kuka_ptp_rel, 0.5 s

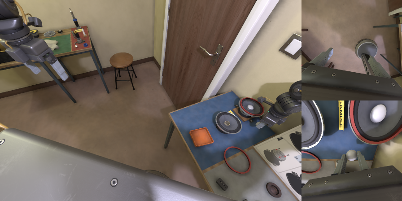R joints 76 43 -96 58 -71 -6 -130, 579 -487 871, 2 -9 -100, 82 -57 6, 32. L joints -7 127 14 128 -70 31 141, 348 459 1208, 0 0 -100, 0 -100 0, 110. Torso joints 824. Camera 120 20 1510, 57 16 -81, 27 -96 0

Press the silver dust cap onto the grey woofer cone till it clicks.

R: PTP_REL {A1 3.94, A2 -4.65, A3 -5.30, A4 17.69, A5 -1.62, A6 -2.18, A7 22.38}
R: GRIP(1.4)
